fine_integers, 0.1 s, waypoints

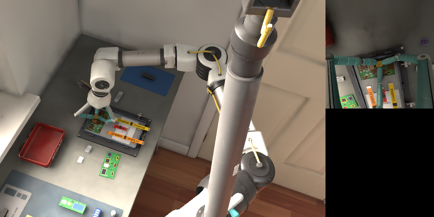R 643 -48 772, 10 7 -99, -16 -98 -8, 14, tips 0 -15 166, 11 6 168, -11 6 167. Camera -29 344 2037, 37 -42 -83, -62 -77 11
64344,-4776,77205,-30537,2478,-1415,1383,0,-1474,16575,1086,640,16770,-1094,624,16718

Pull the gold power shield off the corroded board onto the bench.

64381,-4802,77470,-30494,2615,-1486,0,0,-174,15775,-614,-360,15570,606,-376,15518
